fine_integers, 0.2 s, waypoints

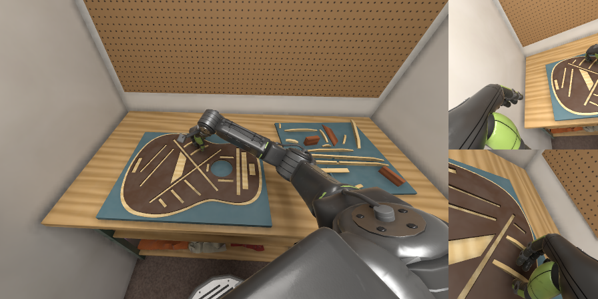R 608 -197 911, 2 -8 -100, 99 14 1, 21, tips 15 29 124, 23 66 125, 7 63 125, -10 40 65, -21 39 59. L 390 283 1287, -5 -16 -99, -99 17 2, 96, tips 15 12 123, 21 -106 124, 4 -106 125, -13 -107 122, -28 -104 102. Base. Head -29 46. Camera 92 -38 1434, 61 -33 -72, -48 -88 0
60830,-19668,91139,20195,23221,-722,2075,1496,2870,12426,2344,6560,12518,663,6331,12538,-1000,4043,6541,-2145,3892,5925,38962,28344,128697,19372,-22902,1400,9600,1505,1198,12309,2109,-10568,12423,398,-10622,12529,-1253,-10687,12155,-2813,-10439,10221,0,0,0,-4998,7976

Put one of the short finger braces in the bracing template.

60835,-19586,91968,20184,23227,-701,1549,1496,3070,12426,2348,6515,12516,665,6174,12464,-1000,4043,6641,-2101,3889,5961,38931,28290,128721,19390,-22905,1422,9600,1502,1196,12309,2111,-10565,12424,397,-10618,12530,-1256,-10691,12154,-2815,-10437,10222,-28,-28,-2,-4975,7972
